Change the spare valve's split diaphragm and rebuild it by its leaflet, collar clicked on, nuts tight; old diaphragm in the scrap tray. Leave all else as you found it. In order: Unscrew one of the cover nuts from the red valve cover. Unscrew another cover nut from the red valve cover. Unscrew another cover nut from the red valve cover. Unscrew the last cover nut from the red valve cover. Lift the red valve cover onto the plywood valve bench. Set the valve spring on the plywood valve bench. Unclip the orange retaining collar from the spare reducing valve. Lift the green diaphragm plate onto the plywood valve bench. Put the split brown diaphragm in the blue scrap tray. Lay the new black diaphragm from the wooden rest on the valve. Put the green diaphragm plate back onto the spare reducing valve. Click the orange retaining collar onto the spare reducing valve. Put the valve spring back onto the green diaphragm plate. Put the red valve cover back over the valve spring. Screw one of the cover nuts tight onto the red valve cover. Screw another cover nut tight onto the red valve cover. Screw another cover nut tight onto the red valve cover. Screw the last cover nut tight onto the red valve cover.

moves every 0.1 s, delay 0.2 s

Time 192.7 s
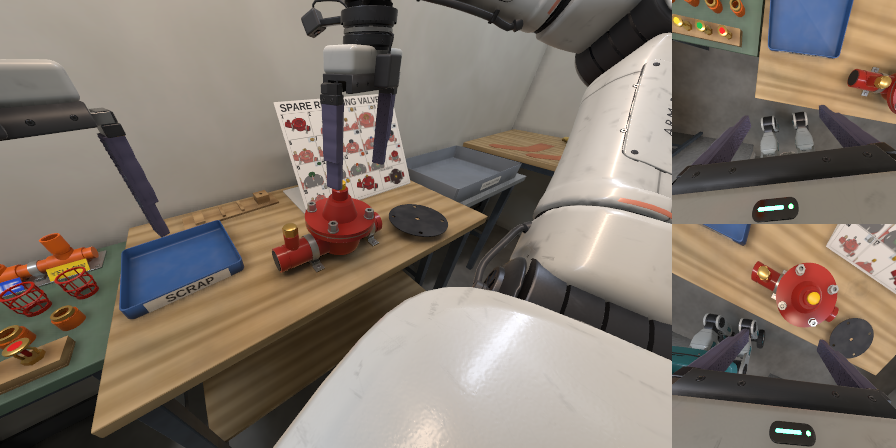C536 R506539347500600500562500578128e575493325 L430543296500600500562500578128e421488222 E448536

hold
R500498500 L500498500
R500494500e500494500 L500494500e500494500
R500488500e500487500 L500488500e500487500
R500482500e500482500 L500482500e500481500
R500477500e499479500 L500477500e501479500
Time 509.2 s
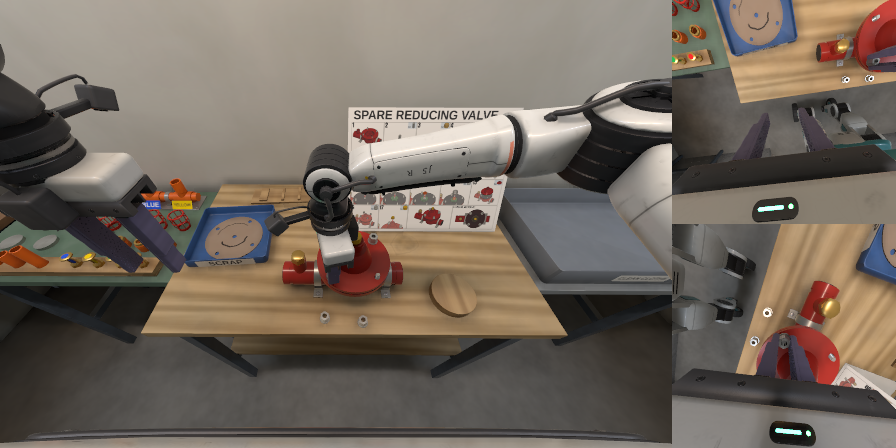C548 R494611315500600500477500597018e566526304 L429573298500600500600500499055e366526262 E500548

R499500499500500500500
hold
R500500500500498500500
R500500500500480500500
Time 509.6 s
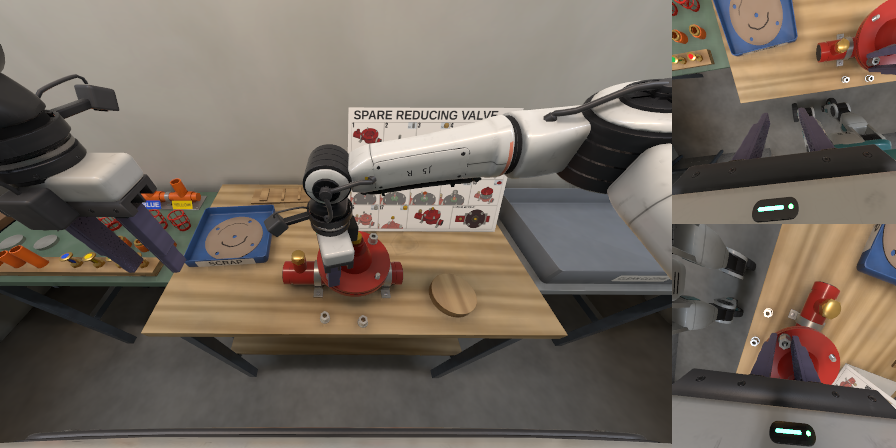C548 R494611315500600500477500597027e566526305 L429573298500600500600500499055e366526262 E500548

R500500500500458500500
R500500500500445500500
R500500500500442500500
R501500500500442500500
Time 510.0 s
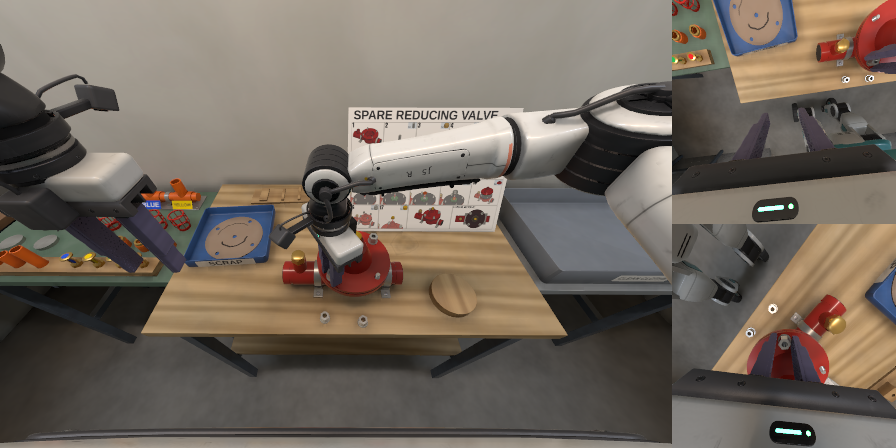C548 R494611314500600500449500586027e566527305 L429573298500600500600500499055e366526262 E500548

R501500501500442500500
R500500501500442500500
R500500500500442500500e500499500
R500500500500442500500
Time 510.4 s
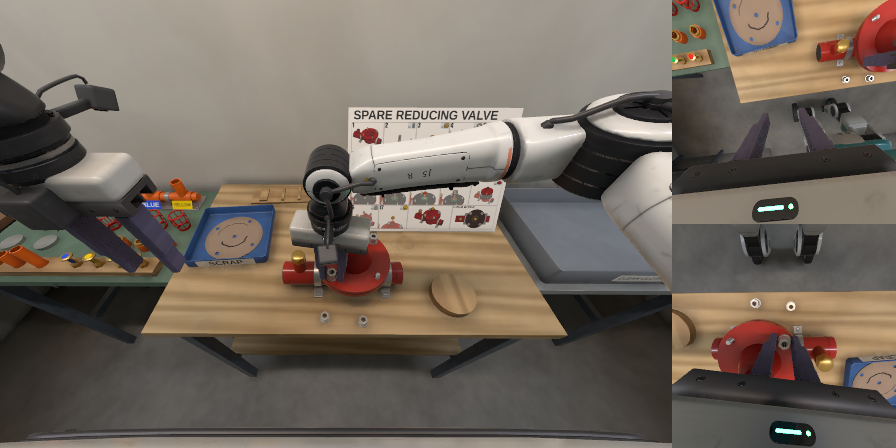C548 R494611315500600500400500506027e567529305 L429573298500600500600500499055e366526262 E500548

R500500500500441500500
R500500500500441500500
R500500500500442500500
R500500500500442500500
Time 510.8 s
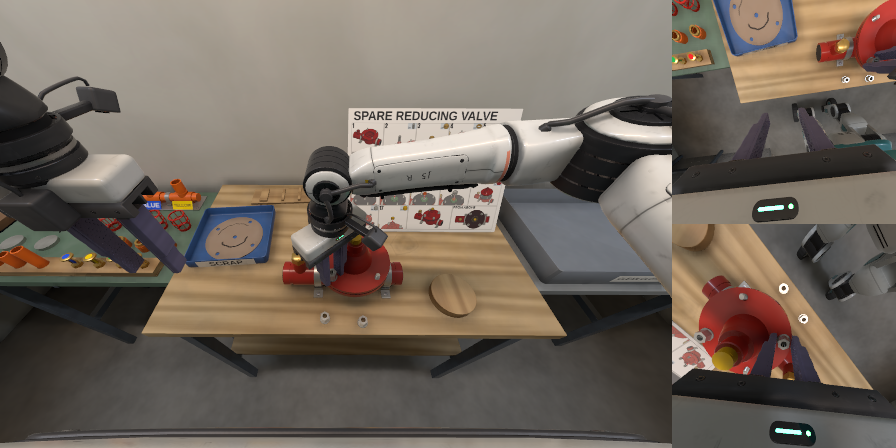C548 R494611315500600500424500435027e567529305 L429573298500600500600500499055e366527262 E500548

R500500500500442500500
R500500500499442500500
R500500500499442500500
R500500500500442500500
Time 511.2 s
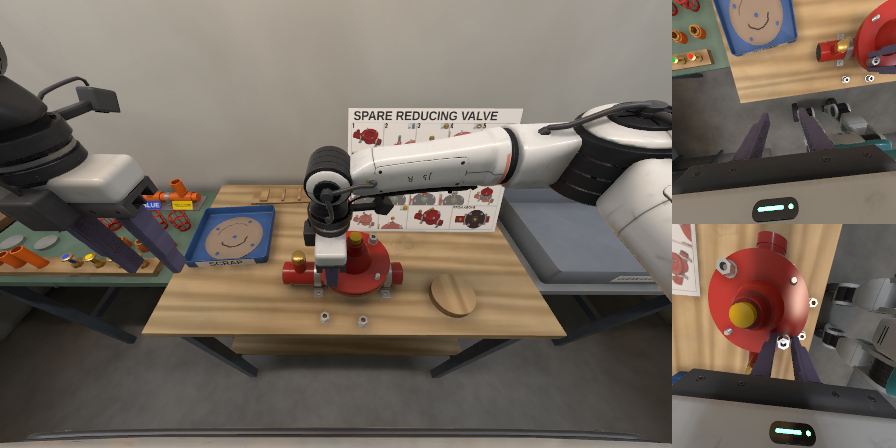C548 R494611315500600500512500401027e567531305 L429573298500600500600500499055e366527262 E500548

R500500500500442500500e500499500
R500500500500442500500
R500500500500441500500
R500500500500441500500
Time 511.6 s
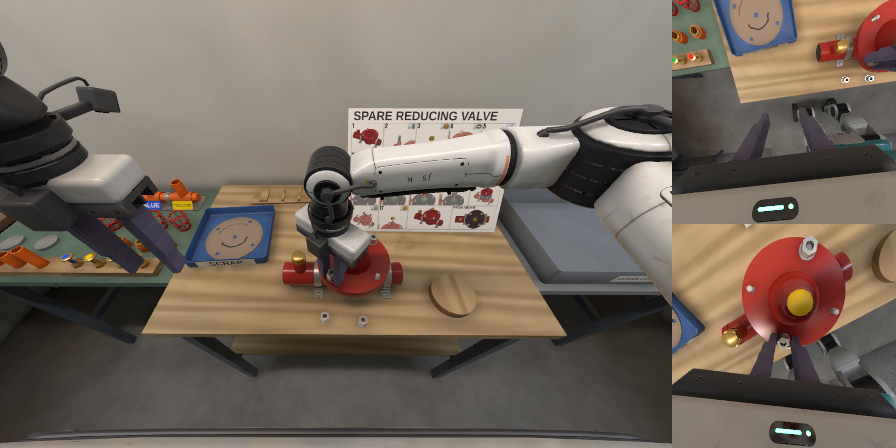C548 R494612315500600500584500445027e567532305 L429574298500600500600500499055e366527262 E500548

R500500500500442500500
R500500500500442500500
R500500500500443500500
R500500500500461500500
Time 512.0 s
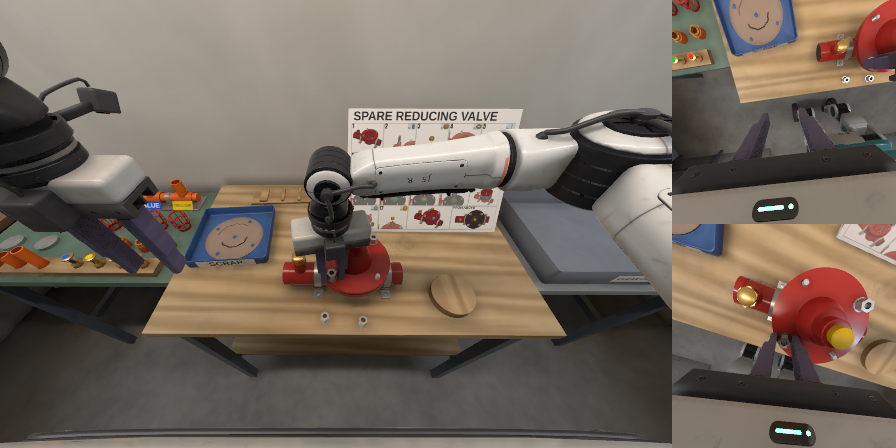C548 R494612315500600500596500529027e568532305 L429574298500600500600500499055e366527262 E500548

hold
hold
R500500500500500500500
hold
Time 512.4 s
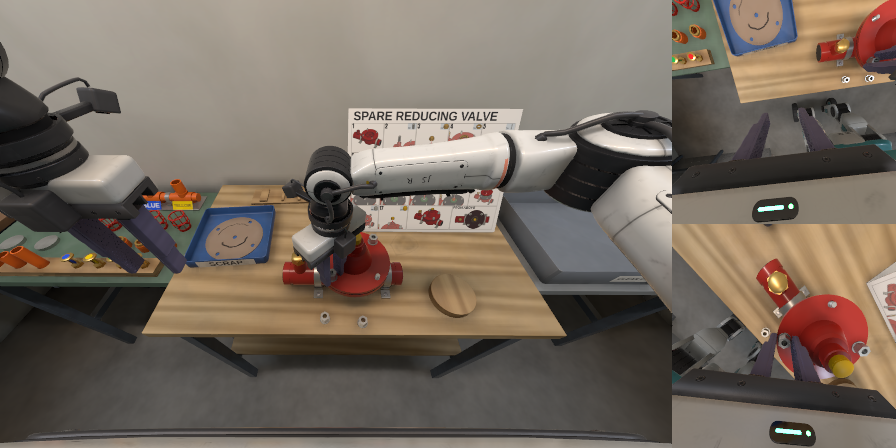C548 R494612315500600500573500568027e568533305 L429574298500600500600500499055e366527262 E500548

R500500500500500500473
hold
hold
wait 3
R500500500500502500500
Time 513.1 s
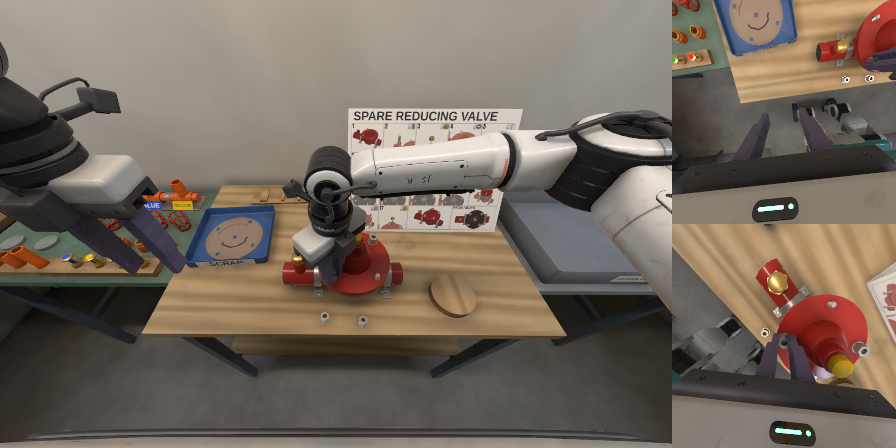C548 R494612315500600500573500568018e568533305 L429574298500600500600500499055e366527262 E500548

R500500500500520500500
R500500500500542500500e499496500
R500500500500554500500
R500500500500558500500
R500500500500559500500
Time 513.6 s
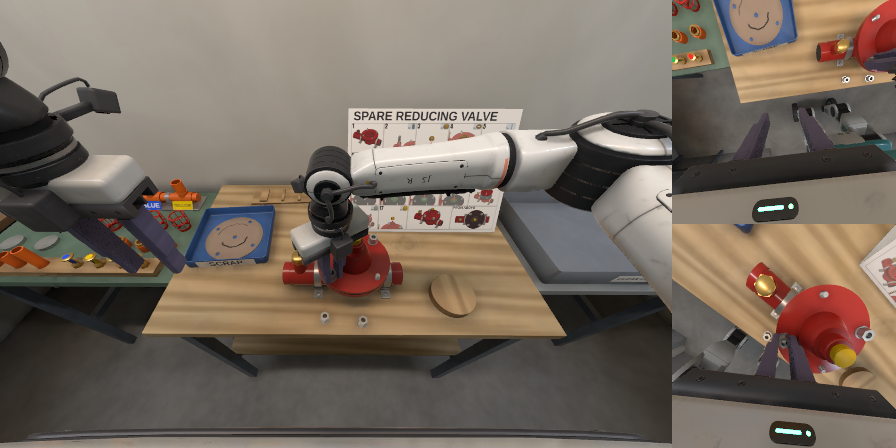C548 R494612315500600500586500552018e568532305 L429574298500600500600500499055e366527262 E500548

R500500500500558500500
R501500500500558500500
R501500500500558500500e498496500
R501500500500558500500
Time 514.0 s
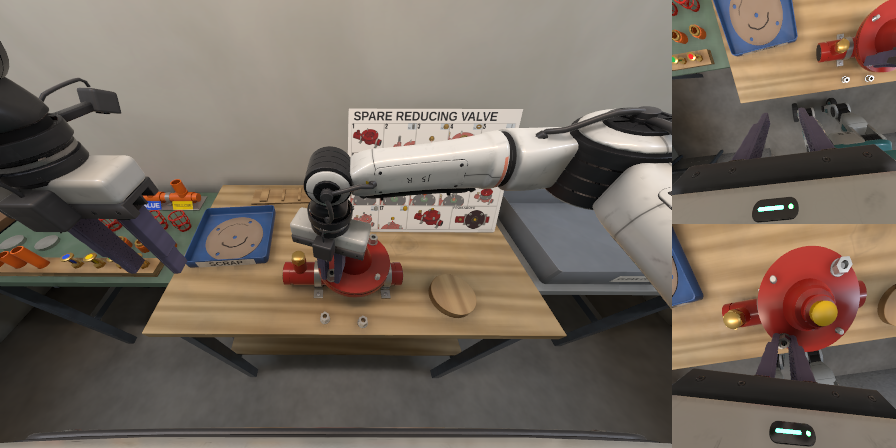C548 R494612315500600500591500459018e567532305 L429574298500600500600500499055e366527262 E500548

R501500500500559500500
R501500500500559500500
R501500499500558500500
R501500499500558500500
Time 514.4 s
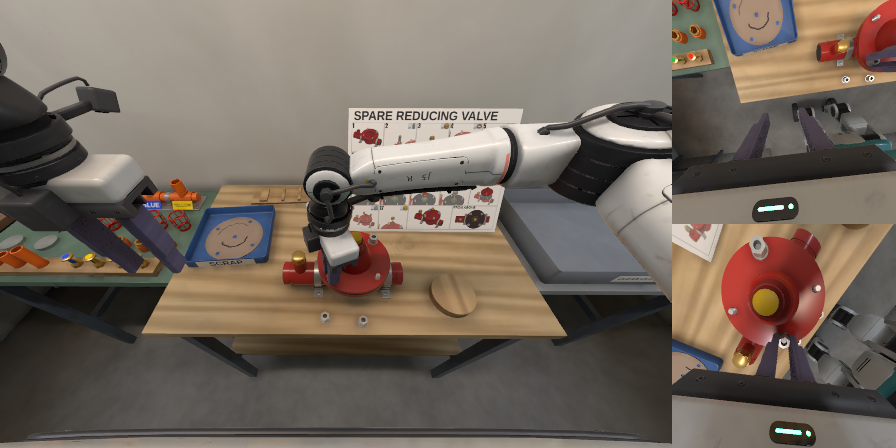C548 R494611315500600500538500407018e567531305 L429573298500600500600500499055e366527262 E500548

R501500499500558500500
R501500499500558500500e499497500
R501500498500558500500
R501500498500559500500
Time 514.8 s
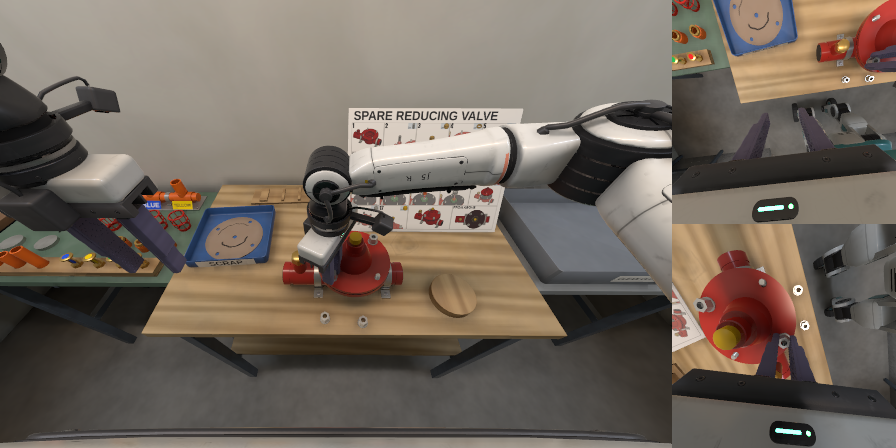C548 R494612315500600500453500412018e567531305 L429573298500600500600500499055e366527262 E500548

R501500498500559500500
R501500498500558500500e499496500
R500500498500558500500
R500500498500558500500
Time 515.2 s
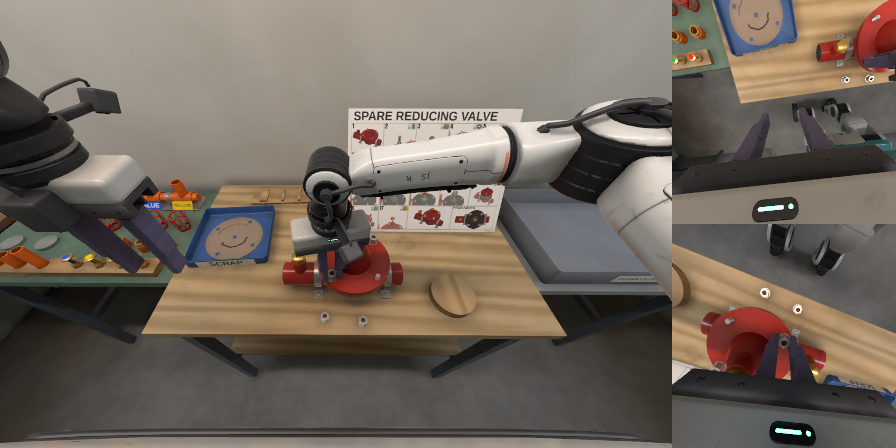C548 R494612315500600500400500491018e567530305 L429574298500600500600500499055e366527262 E500548

R500500498500558500500
R500500498500558500500e500494499
R500500498500556500500
R499500498500538500500
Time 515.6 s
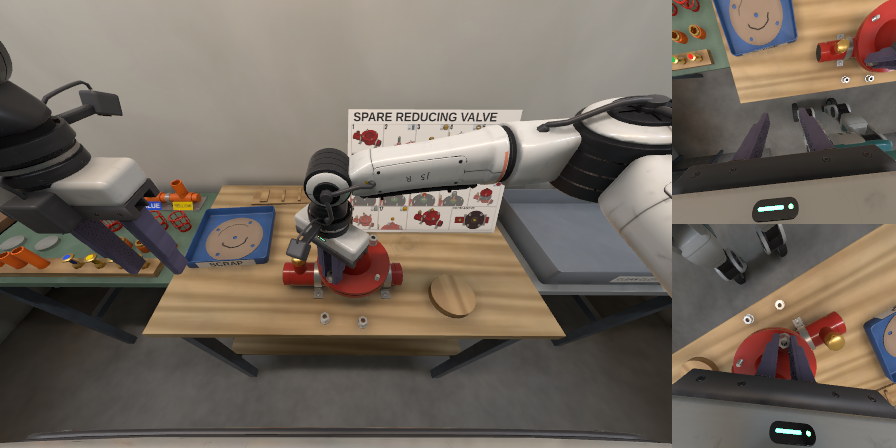C548 R494612315500600500429500570018e567529305 L429574298500600500600500499055e366527262 E500548

R499500499500516500500
hold
hold
R499500499500500500510
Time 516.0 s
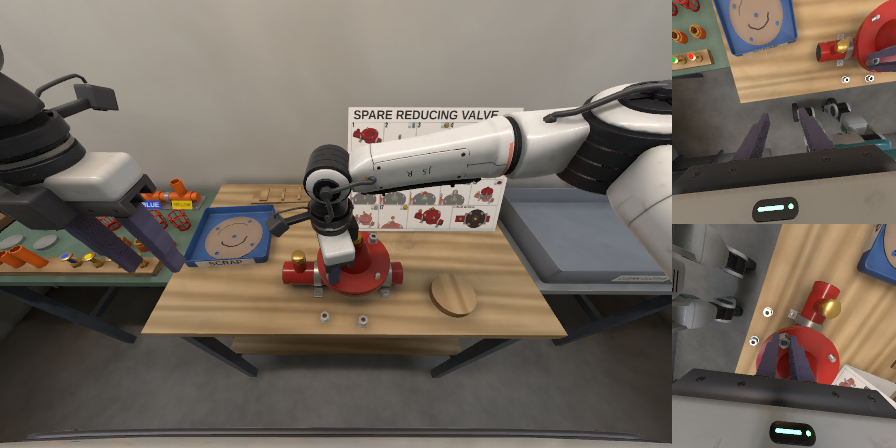C548 R494611315500600500476500597018e566526305 L429573298500600500600500499055e366526262 E500548

R499500499500500500509
hold
hold
hold
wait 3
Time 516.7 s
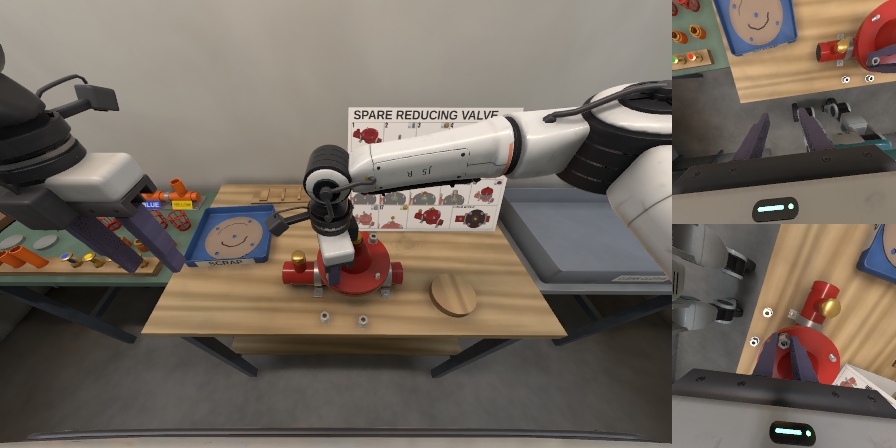C548 R494611315500600500478500597027e566526305 L429573298500600500600500499055e366526262 E500548

R500500500500498500500
R500500500500480500500
R500500500500457500500
R500500500500445500500
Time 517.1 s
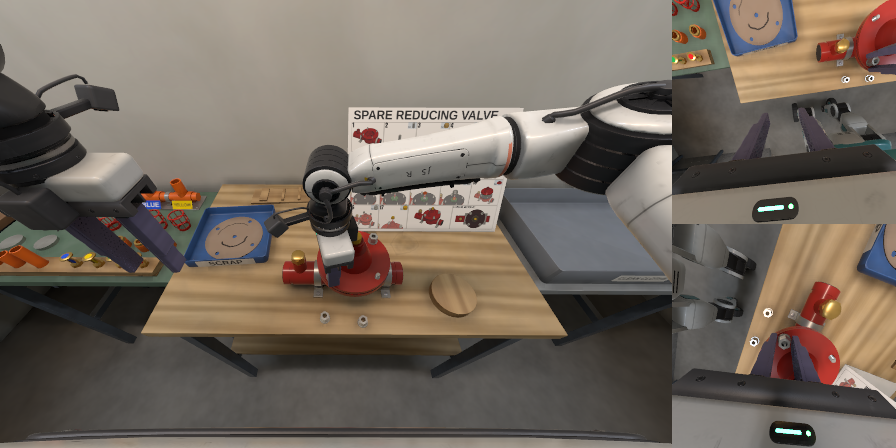C548 R494611315500600500477500597027e566526305 L429573298500600500600500499055e366526262 E500548

R500500500500442500500
R501500500500442500500
R500500500500442500500
R500500500500442500500
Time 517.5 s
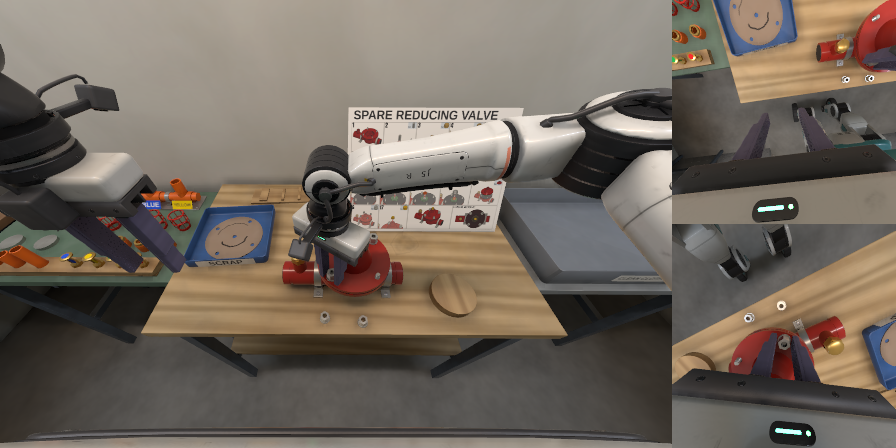C548 R494611314500600500412500547027e566528305 L429573298500600500600500499055e366526262 E500548

R500500500500442500500e501500500
R500500500500441500500
R500500500500441500500
R500500500500442500500
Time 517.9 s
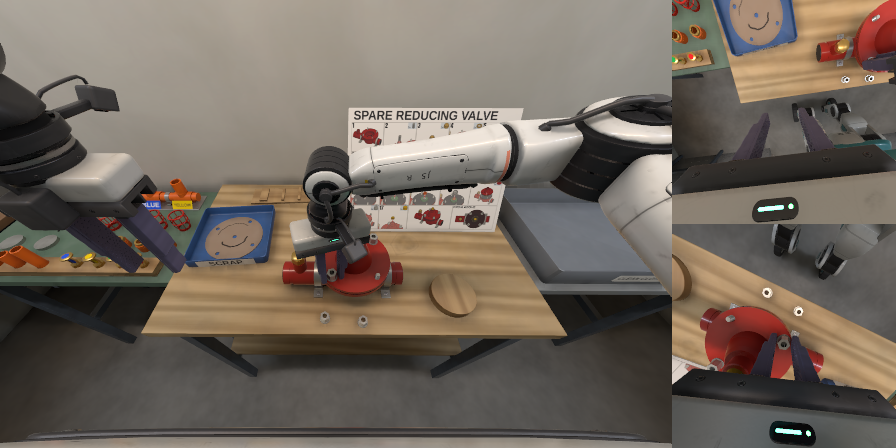C548 R494612314500600500407500463027e567530305 L429573298500600500600500499055e366527262 E500548

R500500501500442500500
R500500500500442500500
R500500500499442500500
R500500500499442500500
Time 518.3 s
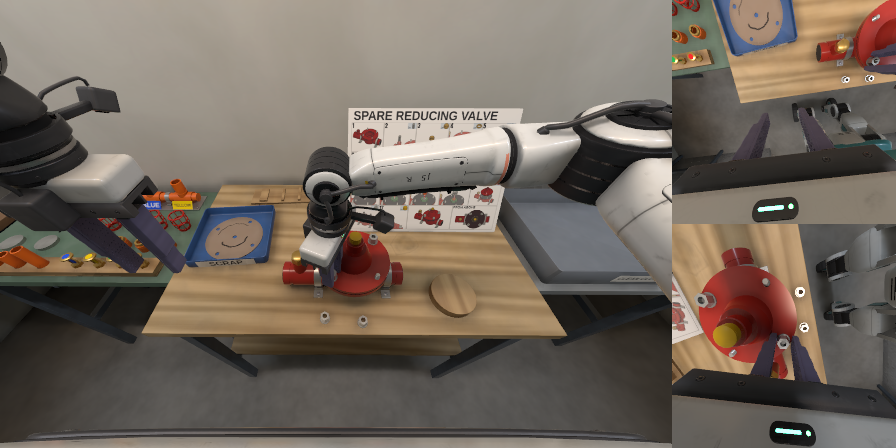C548 R494612315500600500469501405027e567530305 L429573298500600500600500499055e366527262 E500548

R500500500500442500500e500500500
R500500500500442500500
R500500500500442500500
R500500500500441500500
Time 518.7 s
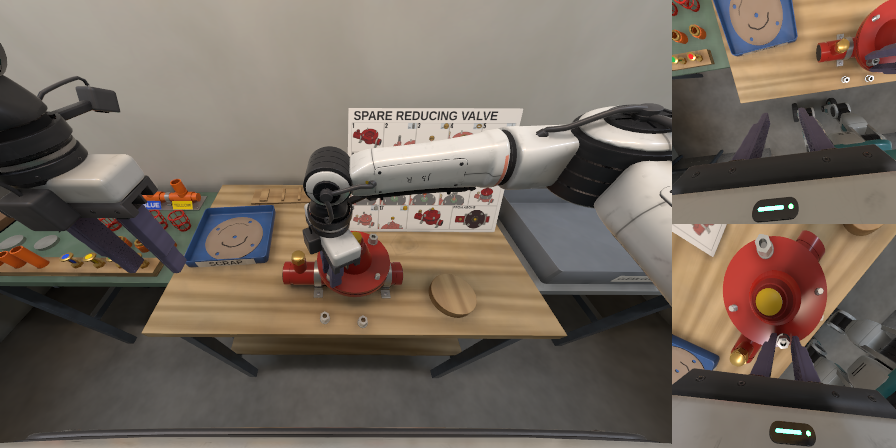C548 R494612314500600500543500410027e567531305 L429573298500600500600500499055e366527262 E500548

R500500500500441500500
R500500500500442500500
R500500500500442500500e499497500
R501500500500442500500
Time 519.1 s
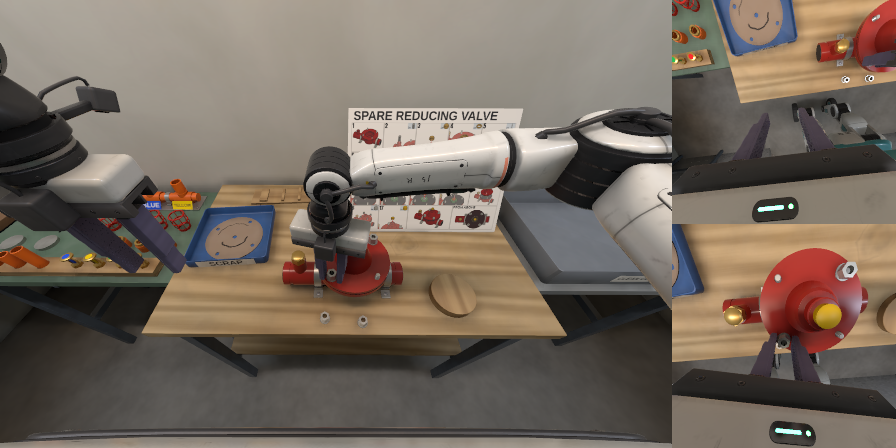C548 R494612314500600500599500487027e567532305 L429573298500600500600500499055e366527262 E500548

R500500500500443500500
R500500500500461500500
hold
R500500500500497500500
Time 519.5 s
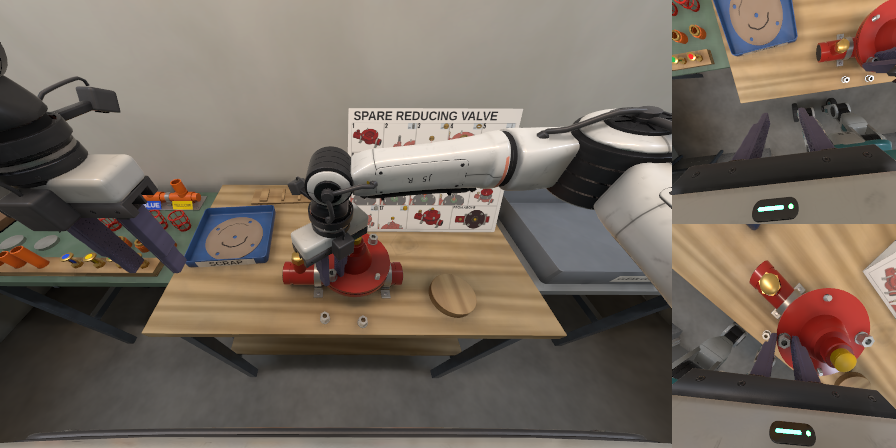C548 R494612315500600500577500564027e568532305 L429573298500600500600500499055e366527262 E500548

hold
hold
R500500500500501500473
hold
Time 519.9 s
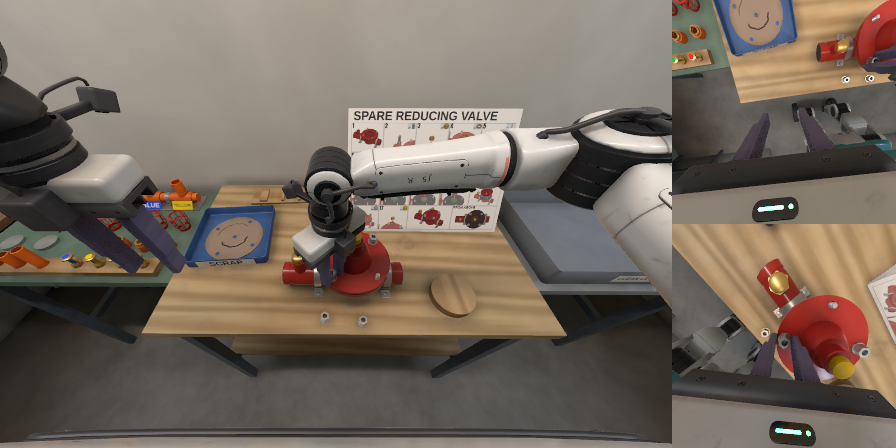C548 R494612315500600500572500569027e568532305 L429573298500600500600500499055e366527262 E500548

hold
hold
hold
hold
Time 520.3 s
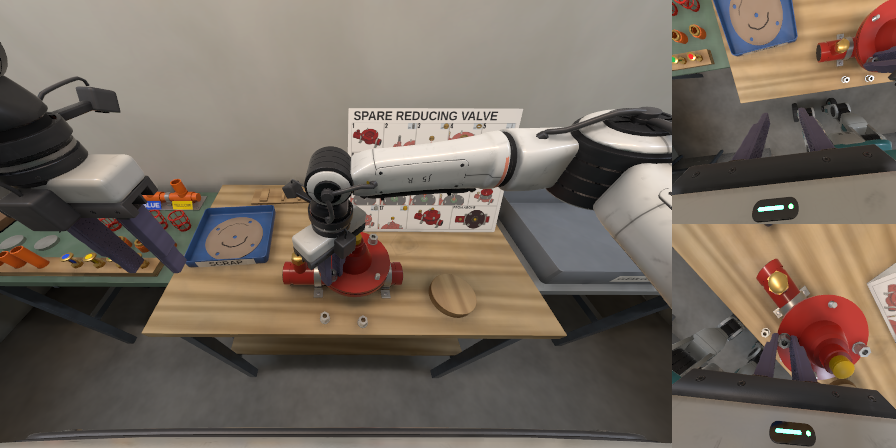C548 R494612315500600500573500568018e568532305 L429573298500600500600500499055e366527262 E500548

R500500500500501500500
R500500500500518500500
R500500500500539500500
R500500500500550500500
R500500500500553500500
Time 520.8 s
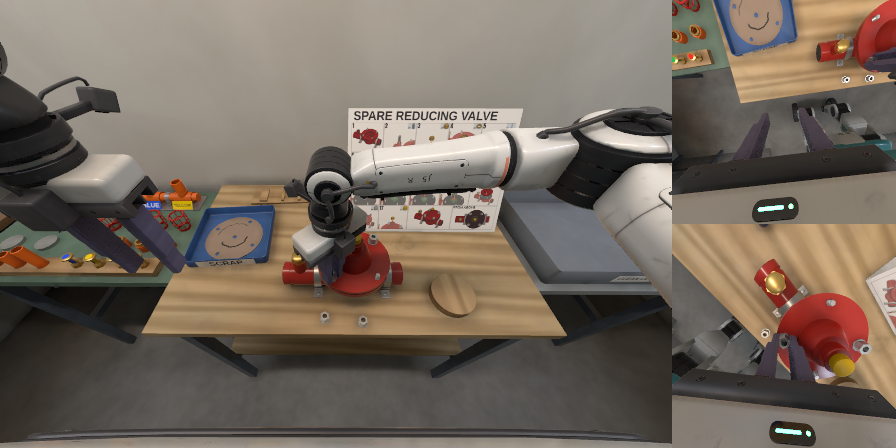C548 R494612315500600500580500560018e568532305 L429573298500600500600500499055e366527262 E500548

R500500500500554500500
R500500500500554500500
R500500500500554500500e499497500
R501500500500553500500
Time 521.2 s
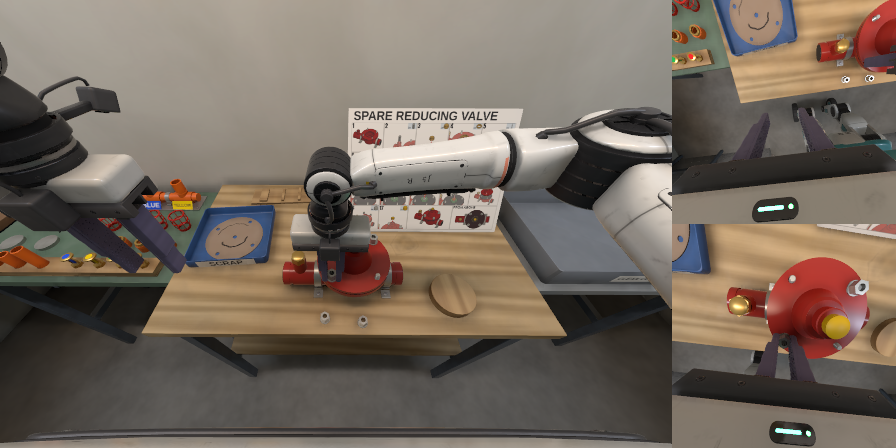C548 R494612315500600500600500497018e568532305 L429573298500600500600500499055e366527262 E500548

R501500500500553500500
R501500500500554500500
R501500500500554500500
R501500499500554500500
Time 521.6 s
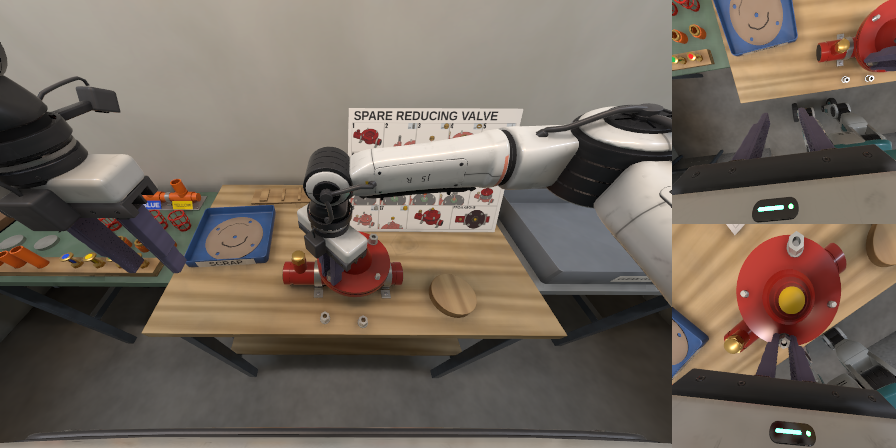C548 R494612315500600500560500420018e567531305 L429573298500600500600500499055e366527262 E500548

R501500499500554500500e499497500
R501500499500553500500
R501500499500553500500
R501500499500554500500
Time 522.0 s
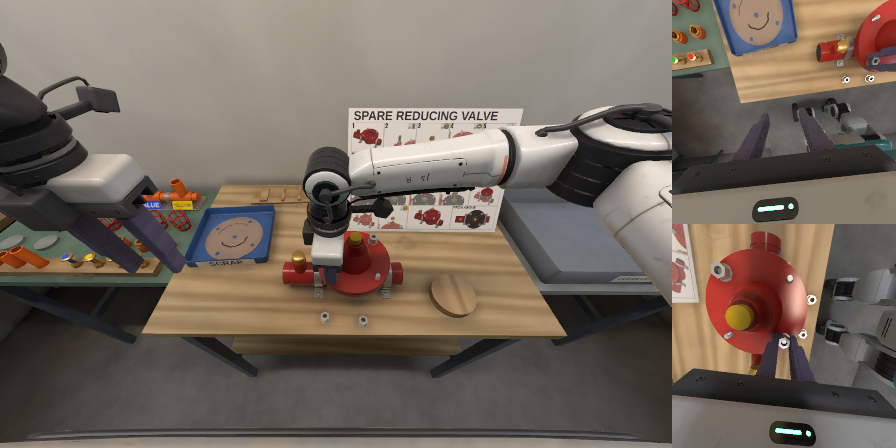C548 R494612315500600500494500400018e567531305 L429573298500600500600500499055e366527262 E500548

R501500498500554500500
R501500498500553500500e499496500
R501500498500547500500
R501500498500539500500
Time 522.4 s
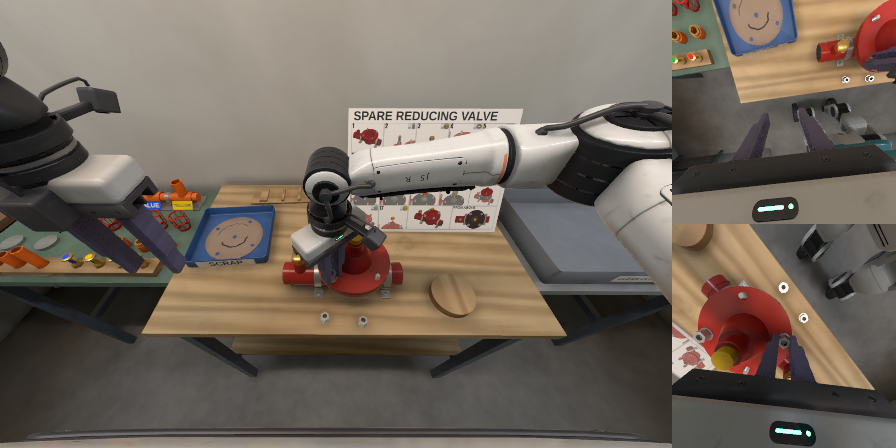C548 R494612315500600500418500443018e567531305 L429574298500600500600500499055e366527262 E500548

R501500498500532500500
R500500498500527500500
R500500498500522500500
R500500498500518500500
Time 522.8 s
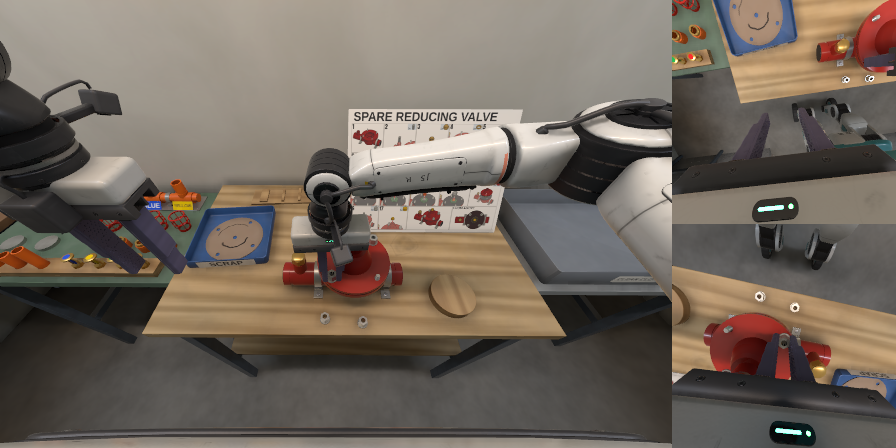C548 R494613315500600500400500500018e567530305 L429574298500600500600500499055e366527262 E500548

R500500498500514500500
R500500498499509500500
R500500498499506500500
R500500498499506500500
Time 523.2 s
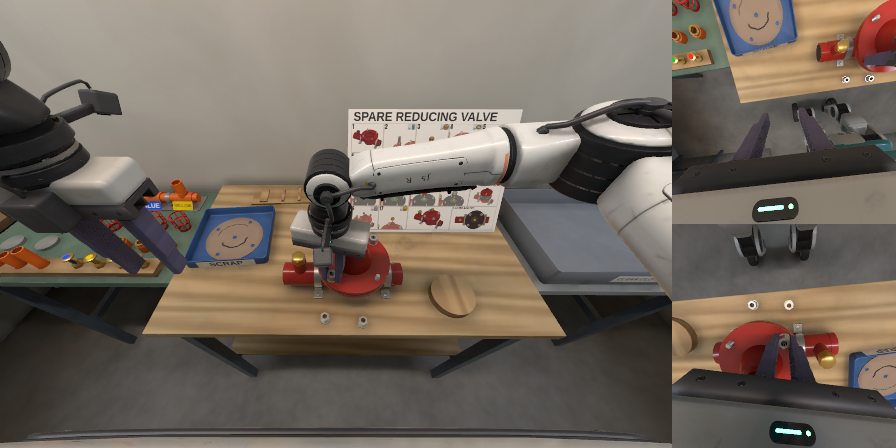C548 R494613315500600501403500526018e567530305 L429574298500600500600500499055e366527262 E500548

R500500499500505500500
R500500499500505500500
hold
hold
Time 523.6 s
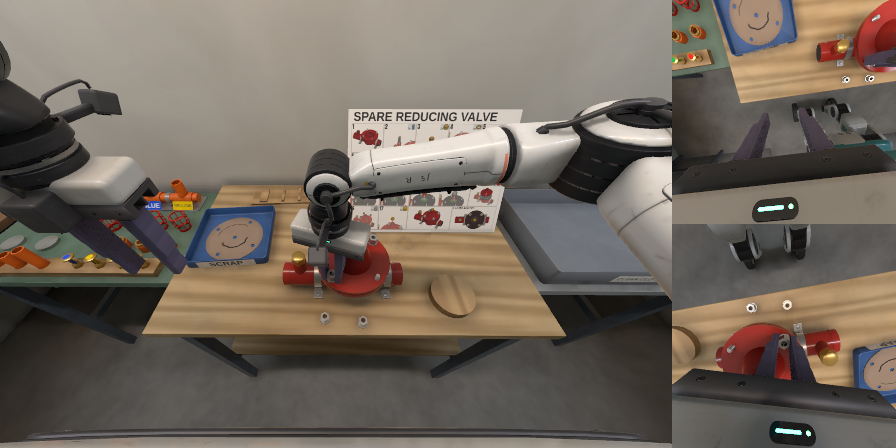C548 R494613315500600500405500532019e567530305 L429574298500600500600500499055e366527262 E500548

R500500499499502500510
R500500499499502500508
hold
R500500500500501500500
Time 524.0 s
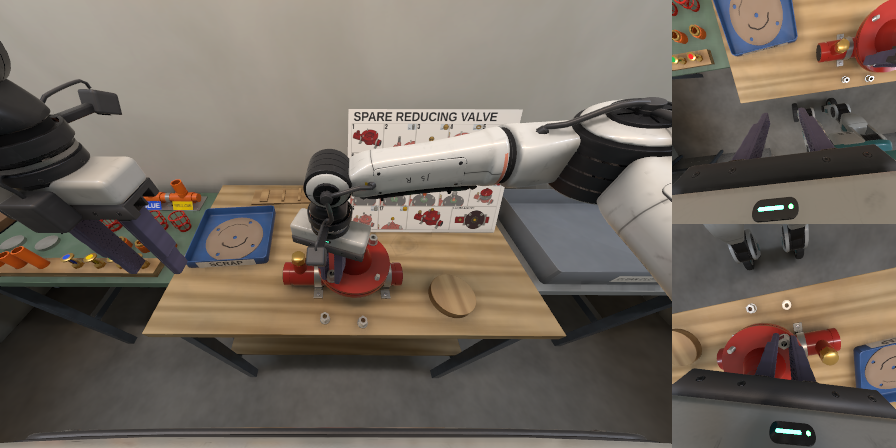C548 R494613315500600500406500534019e567530305 L429574298500600500600500499055e366527262 E500548

R500499500
R500495500
R500490500
R500483499500497500500
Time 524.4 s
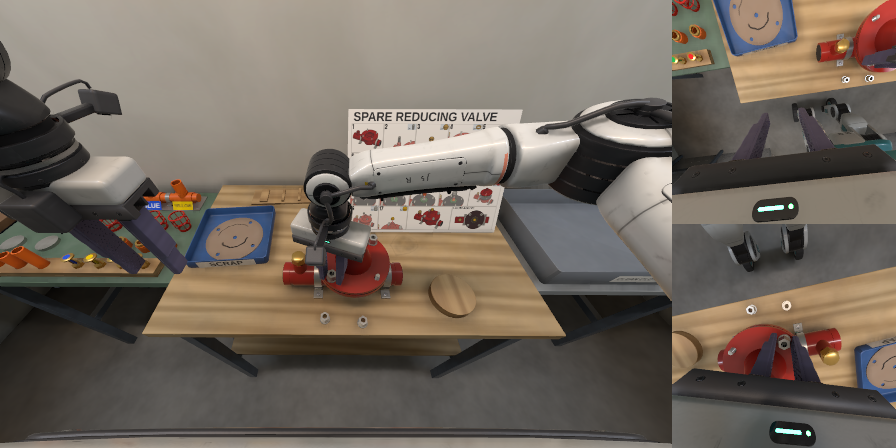C548 R494613314500600500406500535027e567530305 L429574298500600500600500499055e366527262 E500548

R500477497500492500500
R501480492500480500500
R502487487500467500500
R504494485500456500500e505494498
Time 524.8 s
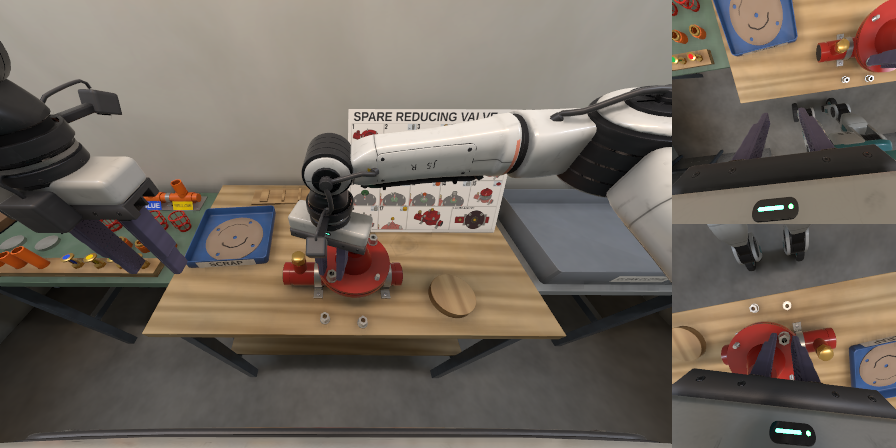C548 R494606314500600500405500530027e568527304 L429574298500600500600500499055e366527262 E500548

R506497485500450500500e508497498
R510500486500447500500
R514502488500445500500
R518502490500444500500
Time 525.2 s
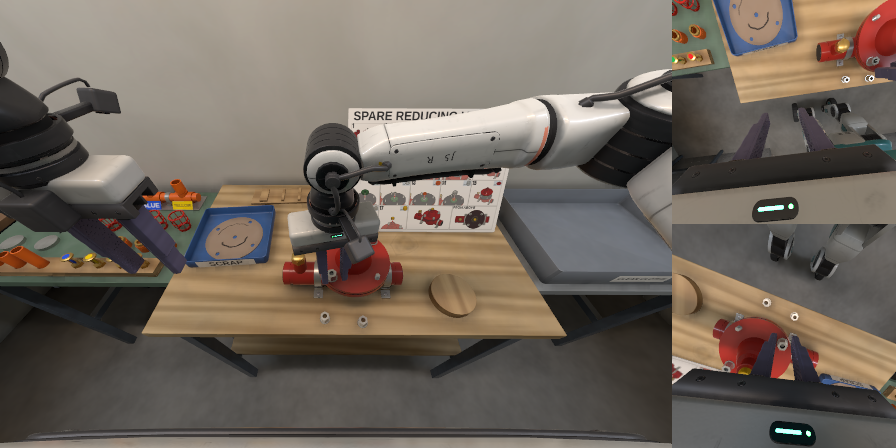C548 R495601309500600500402500479027e570524304 L429574298500600500600500499055e366527262 E500548

R520502490500444499500
R519503490500444499500
R518503491499444500500
R517505492499444500500
